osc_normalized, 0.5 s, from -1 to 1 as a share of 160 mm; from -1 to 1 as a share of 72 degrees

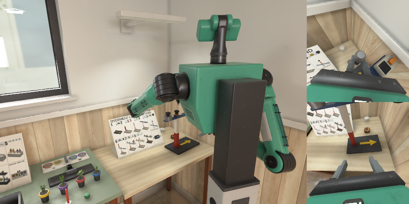R 358 -116 196, 66 39 -64, 51 -86 0, 69. L 650 -38 378, 67 -23 -70, -33 -94 0, 18. Base. Camera -729 503 766, 94 -22 -26, -24 -97 -3

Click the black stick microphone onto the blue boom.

[0.000, 0.000, 0.000, 0.000, 0.000, 0.000, -0.26, -0.464, -0.078, -0.089, -0.002, 0.003, 0.282, 1.00, 0.000, 0.000, 0.000]
